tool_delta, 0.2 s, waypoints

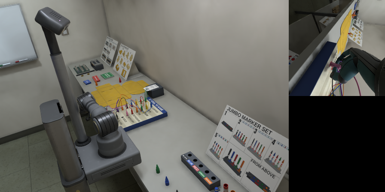R -402 927 1634, 76 64 7, -9 0 100, 5, tips 14 26 90, 16 50 92, 6 38 52. Base. Camera 981, -6 45 89, 99 14 0

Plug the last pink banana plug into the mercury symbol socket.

R489500477500500500505t500495500i499505499m500500502 B500500500
